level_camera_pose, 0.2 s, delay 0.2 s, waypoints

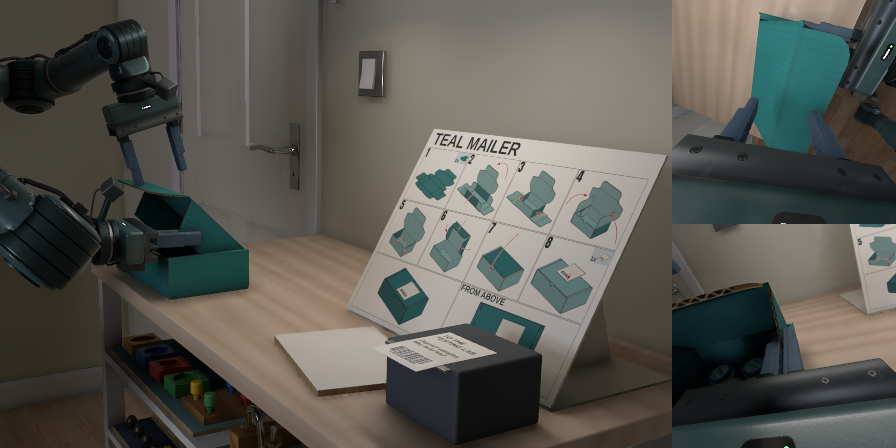R -221 262 1272, 85 5 52, 52 3 -86, 2. L -283 167 1343, 22 96 14, -81 26 -52, 65. Base. Camera 1204, 0 18 98, 100 -1 0
R445566568585505552552503414002 L429542586522596514419526448065 B500500500

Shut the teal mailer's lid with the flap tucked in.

R445566568586509551551503414000 L430549587522596515419527447058
